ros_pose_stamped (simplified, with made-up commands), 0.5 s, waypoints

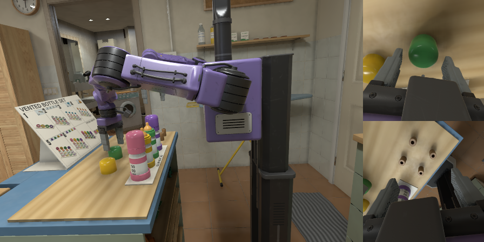R 381 -281 211, 0 0 -100, -72 -69 0, 94. L 516 -18 68, 0 0 -100, -35 -93 0, 72. Base. Camera 137 784 344, 10 -97 -23, -99 -8 -8
right_pose: {position: {x: 0.3810, y: -0.2805, z: 0.2110}, orientation: {x: -0.920, y: 0.391, z: 0.001, w: 0.002}}
right_gripper: {position: 0.0940}
left_pose: {position: {x: 0.5157, y: -0.0183, z: 0.0683}, orientation: {x: 0.984, y: -0.180, z: 0.000, w: 0.002}}
left_gripper: {position: 0.0718}
base: {forward: 0.0000, left: 0.0000, turn_left: 0.000}

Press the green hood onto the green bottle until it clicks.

right_pose: {position: {x: 0.3812, y: -0.2813, z: 0.2112}, orientation: {x: -0.921, y: 0.390, z: 0.001, w: 0.001}}
left_pose: {position: {x: 0.5157, y: -0.0183, z: 0.0343}, orientation: {x: 0.984, y: -0.180, z: 0.000, w: 0.002}}
base: {forward: 0.0003, left: 0.0000, turn_left: 0.000}
